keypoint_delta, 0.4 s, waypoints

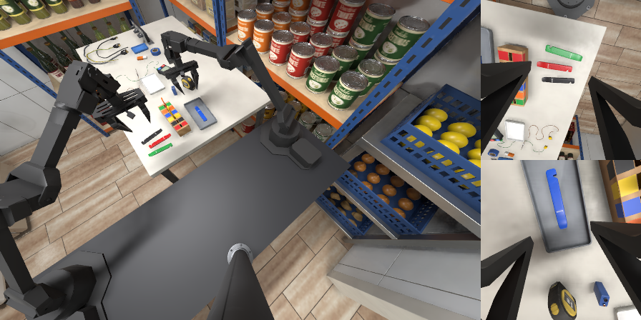R -245 546 644, 17 95 -27, -83 -1 -56, 66. L -360 455 362, 4 100 2, -82 4 -57, 66. Camera 1485, 0 90 44, 100 0 0

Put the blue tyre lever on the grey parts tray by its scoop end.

done
